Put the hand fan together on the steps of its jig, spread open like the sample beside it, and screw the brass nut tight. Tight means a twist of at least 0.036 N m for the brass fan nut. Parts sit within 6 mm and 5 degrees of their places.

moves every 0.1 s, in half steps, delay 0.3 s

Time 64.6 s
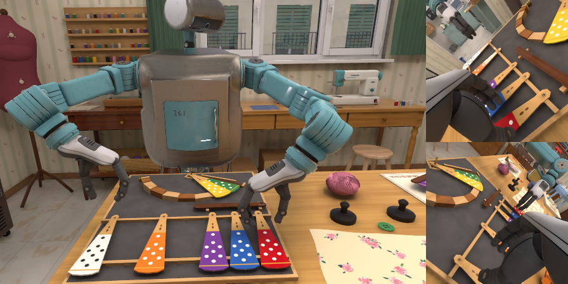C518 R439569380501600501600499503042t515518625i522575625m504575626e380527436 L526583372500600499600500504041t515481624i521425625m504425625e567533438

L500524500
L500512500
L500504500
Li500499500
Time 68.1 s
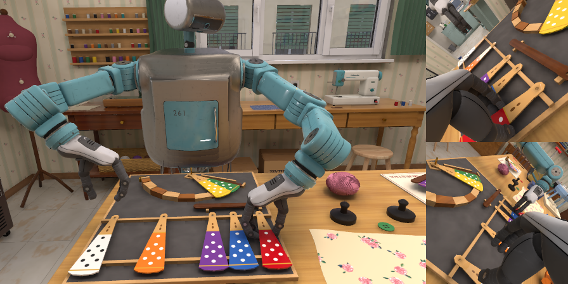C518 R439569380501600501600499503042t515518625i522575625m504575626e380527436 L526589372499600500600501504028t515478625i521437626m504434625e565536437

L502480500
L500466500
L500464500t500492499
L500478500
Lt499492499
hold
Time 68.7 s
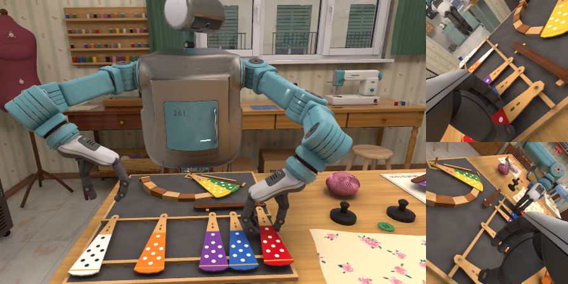C518 R439569380501600501600499503042t515518625i522575625m504575626e380527436 L526584372500600500600500504028t516478625i521437626m504434625e566533437

hold
L494500512e518498506
L484498526500496500500
L467496547498492500500
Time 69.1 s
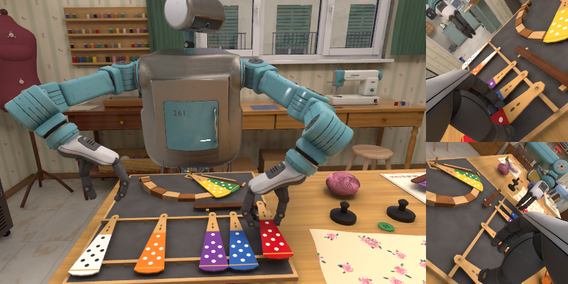C518 R439569380501600501600499503042t515518625i522575625m504575626e380527436 L526582372500600500600500504028t515478625i521437626m504434625e566533437

L453494567498488500500
L442494585498486500500
L436494593498484500500
L432492595498484500500
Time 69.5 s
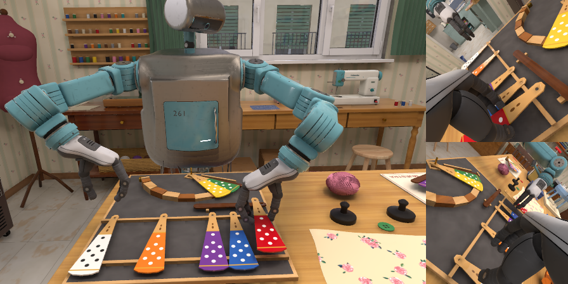C518 R439569379501600501600499503042t515518625i522575625m504575626e380527436 L523582377500600499600500507028t515478625i521437626m504434625e573534441

L432492595498486502500
L432492595500486500500e516498512
L434492593500484500500
L440494585498486500500
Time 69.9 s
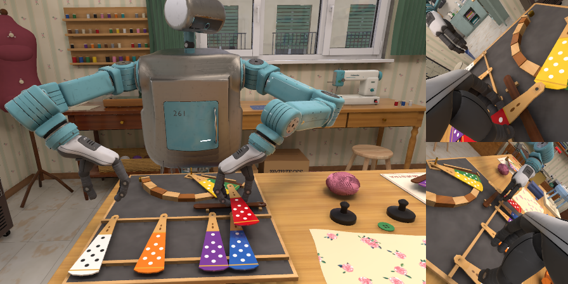C518 R439569380501600501600499503042t515518625i522575625m504575626e380527436 L508580398502600497598499520028t515478625i521437626m504434625e585537449

L449496575500488500500
L457498561500492502500
L465502549500494502500
L473506540
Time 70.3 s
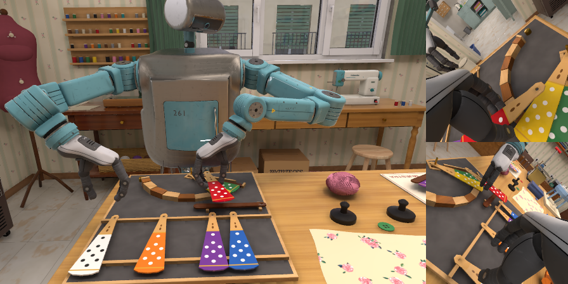C518 R439569380501600501600499503042t515518625i522575625m504575626e380527436 L495579417502600495596499530028t515478625i521437626m504434625e584538449

L481504528
L490502516
hold
hold
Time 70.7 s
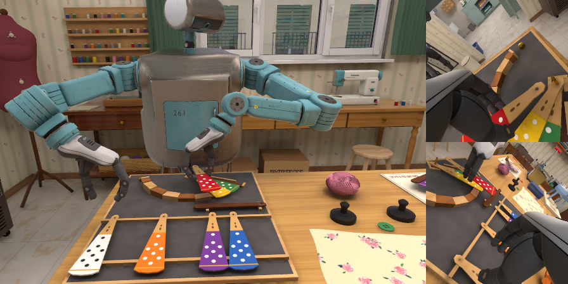C518 R439569380501600501600499503042t515518625i522575625m504575626e380527436 L488579426502600495594500533028t515478625i521437626m504434625e581540448

hold
L498504504
L496506510500498498500
L494506514
L492506514500498500500
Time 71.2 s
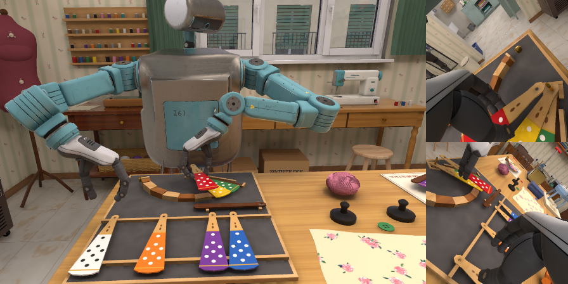C518 R439569380501600501600499503042t515518625i522575625m504575626e380527436 L487580428502600495594500533028t515478625i521437626m504434625e580541448

L494506512500498500500
L496504508500498498500
L498504504
L500504502
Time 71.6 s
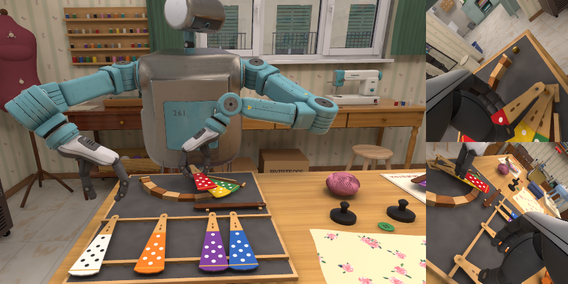C518 R439569380501600501600499503042t515518625i522575625m504575626e380527436 L486581431502600496594499535028t515478625i521437626m504434625e579543448

L500506500
L500506500
L500508500
L500508500
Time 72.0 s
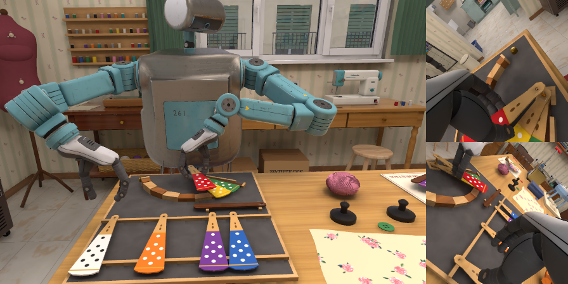C518 R439569380501600501600499503042t515518625i522575625m504575626e380527436 L485582431503600496594498535028t515478625i521437626m504434625e578543447

hold
hold
L500500500
hold
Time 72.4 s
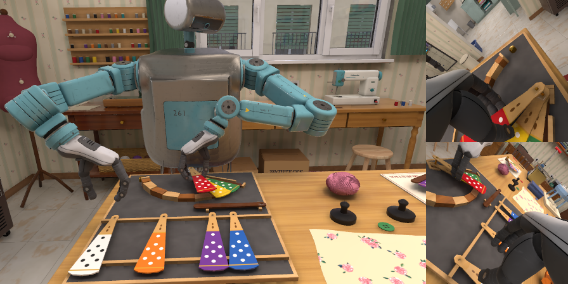C518 R439569380501600501600499503042t515518625i522575625m504575626e380527436 L485583431503600496594498535028t515478625i521437626m504434625e578544448

hold
L500506500
L500512500
L500514500
L500512500
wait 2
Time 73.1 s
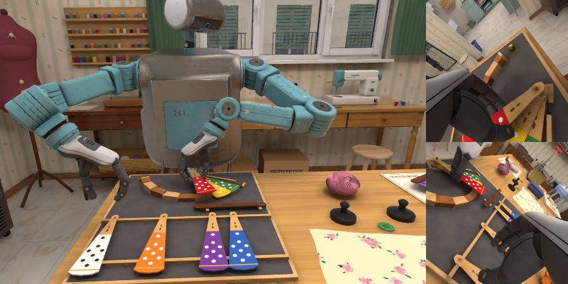C518 R439569380501600501600499503042t515518625i522575625m504575626e380527436 L485585431503600496594499535028t515478625i521437626m504434625e578545448

hold
Lt501496500i500502500m500501500
Lt500499500i500501500m500501500
Lt500501500i500499500m500499500
Lt500502500i500498500m500498500
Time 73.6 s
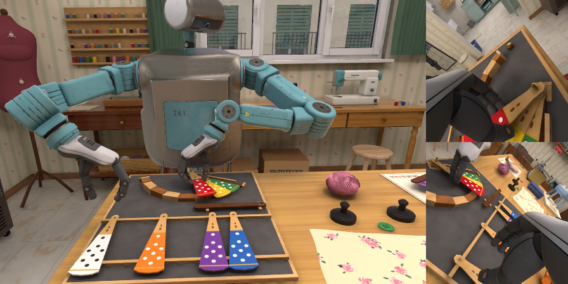C518 R439569380501600501600499503042t515518625i522575625m504575626e380527436 L485586431503600496594499535028t515479625i521437626m504434625e578546449

Lt500502500i500497500m500497500
L500502500t500503500i500497500m500497500
Lt500506499i500489499m500493499
Lt500502499
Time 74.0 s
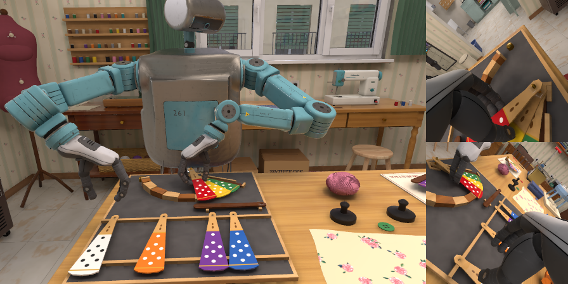C518 R439569380501600501600499503042t515518625i522575625m504575626e380527436 L485586431503600496594498535033t515481625i521435626m504432626e578545449

Lt501499499i500493499m500495500
hold
R500504498 L500492500
R500510492 L500480500t500499500
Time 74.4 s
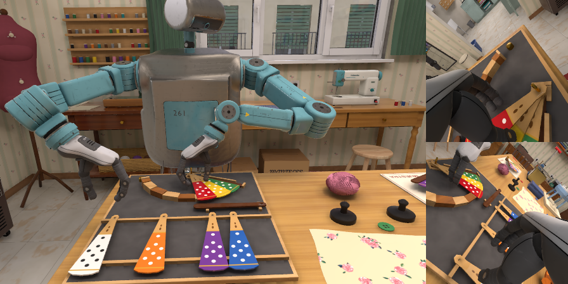C518 R439569380501600501600499503042t515518625i522575625m504575626e380527436 L485587431503600496594498535044t515484624i521425625m504425625e578546449

R500520484 L504464496e504474488
R501532472e526504486 L508448486502502500500
R503540464 L523448468502506500500
R503540462 L541464445502510500500
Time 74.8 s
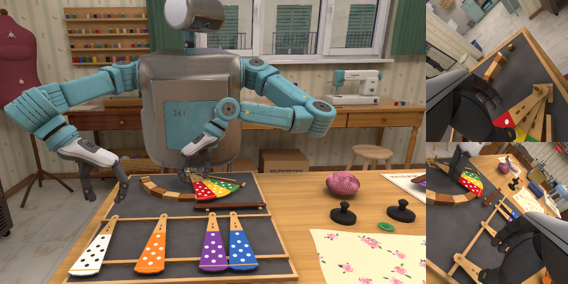C518 R439572378501600501600499503042t515518625i522575625m504575626e382528436 L485583431503600496594498535043t515482624i521424625m504425625e578543447

R503538470 L557480425502514502500
R500526478 L564488415502516502500
R500512488 L566488411502518502500
R500504496 L568488411502518502500
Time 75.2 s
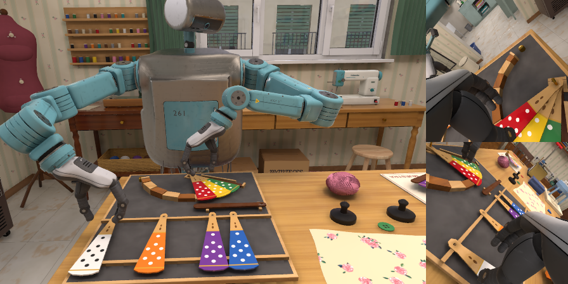C518 R440580371501600501600499503042t515518625i522575625m504575626e391530432 L493574421503600497596498529043t515482624i521424625m504425625e584535448

L568490411502516500500
L568490411502516500500
L564490415502516500500
L559490419502516500500
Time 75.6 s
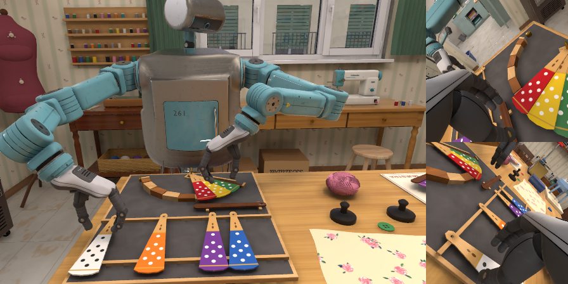C518 R440582369501600501600499503042t515518625i522575625m504575626e393530431 L508572402501600499599499517043t515482624i521424625m504425625e586533449

L547492435500512500500
L533494457500508500500
L518498476
hold
